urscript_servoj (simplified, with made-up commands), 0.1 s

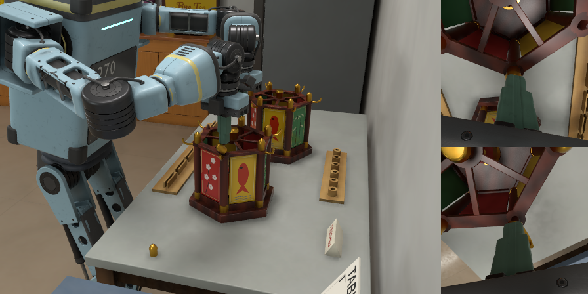R joints 86 31 -73 99 80 -101 -7, 460 -134 237, 0 1 -100, 95 -30 0, 0. L joints 96 22 -86 95 87 -93 -34, 449 63 240, 1 1 -100, -95 30 -1, 0. Torso joints 509. Base. Camera 765 -1131 690, -27 87 -42, 95 30 0
right: servoj([1.4993, 0.5354, -1.2729, 1.7237, 1.3896, -1.7643, -0.1271])
right: rq_move(255)
left: servoj([1.6834, 0.3781, -1.5092, 1.6627, 1.5138, -1.6209, -0.5926])
left: rq_move(255)
set_torso([0.509])
set_base([0.000, 0.000, 0.0000])

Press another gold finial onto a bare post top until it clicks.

right: servoj([1.4808, 0.5342, -1.2850, 1.7135, 1.3713, -1.7457, -0.1366])
left: servoj([1.6858, 0.3748, -1.5085, 1.6549, 1.5144, -1.6222, -0.5972])
set_torso([0.508])
set_base([0.000, 0.000, -0.0002])
